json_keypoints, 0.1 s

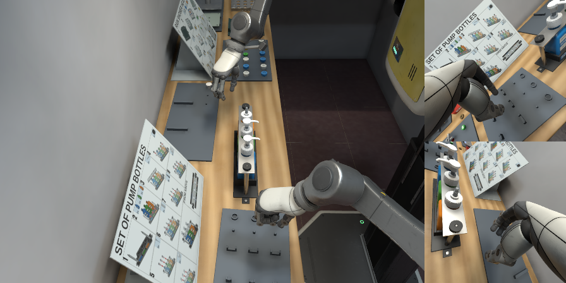R 570 -240 1009, 0 0 -100, 66 75 0, 41, tips 14 22 134, 26 80 135, 7 79 135, -11 44 71. L 451 290 1014, 0 0 -100, -97 26 0, 12, tips 15 -31 134, 16 -71 136, 7 -47 80, -11 -44 71. Base. Camera 550 769 1760, 6 -71 -70, -100 -4 -4
{"right": {"points": [570.5, -239.9, 1129.2, 549.7, -262.8, 1009.3, 590.5, -216.9, 1009.2], "thumb": [13.9, 22.1, 134.3], "index": [25.6, 79.9, 134.9], "middle": [7.3, 79.5, 135.2], "ring": [-10.6, 43.5, 70.9]}, "left": {"points": [451.1, 290.2, 1133.5, 435.4, 294.6, 1013.6, 466.3, 286.3, 1013.5], "thumb": [15.3, -30.6, 134.0], "index": [16.1, -70.7, 135.5], "middle": [7.1, -46.9, 80.4], "ring": [-10.6, -43.6, 71.1]}, "base": [0.0, 0.0, 0.000]}

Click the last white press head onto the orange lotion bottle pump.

{"right": {"points": [587.2, -286.6, 1108.8, 566.2, -309.5, 988.9, 607.5, -263.6, 988.8], "thumb": [14.1, 21.4, 133.5], "middle": [7.2, 79.5, 135.2], "ring": [-10.6, 43.5, 71.0]}, "left": {"points": [451.4, 289.9, 1133.5, 436.0, 294.2, 1013.6, 466.4, 286.0, 1013.5], "thumb": [15.2, -30.3, 134.0], "index": [16.4, -69.8, 135.5], "middle": [7.0, -47.0, 80.6], "ring": [-10.6, -43.9, 71.3]}, "base": [0.0, -0.1, 0.000]}
